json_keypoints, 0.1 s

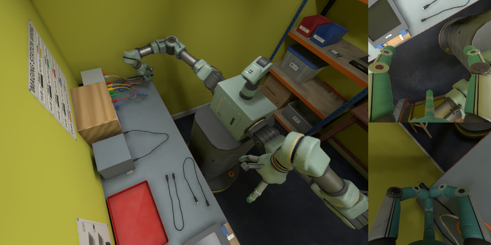R 298 -615 862, -53 -8 -85, 84 12 -53, 2, tips 0 -8 129, 9 3 132, -9 3 132. L 270 333 1126, 0 0 -100, 0 -100 0, 142, tips 0 82 147, 71 -41 147, -71 -41 147. Base. Camera 629 328 1714, -34 -45 -82, -86 49 9
{"right": {"points": [361.0, -605.5, 963.4, 288.8, -616.2, 867.5, 307.0, -613.5, 856.0], "thumb": [0.0, -8.4, 129.1], "index": [8.6, 2.5, 132.4], "middle": [-8.6, 2.7, 132.0]}, "left": {"points": [269.7, 333.0, 1246.0, 269.8, 252.3, 1125.7, 269.7, 414.4, 1126.2], "thumb": [0.0, 82.0, 146.6], "index": [71.1, -41.1, 146.5], "middle": [-71.1, -41.0, 146.5]}, "base": [0.0, 0.0, 0.000]}

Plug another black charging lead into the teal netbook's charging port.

{"right": {"points": [339.1, -545.3, 992.5, 270.0, -556.9, 894.6, 286.9, -554.0, 884.4], "thumb": [0.0, -6.7, 128.3], "index": [-1.9, -1.3, 125.5], "middle": [1.4, -0.9, 125.1]}, "left": {"points": [269.9, 333.1, 1245.9, 270.0, 252.4, 1125.6, 270.0, 414.5, 1126.1]}}
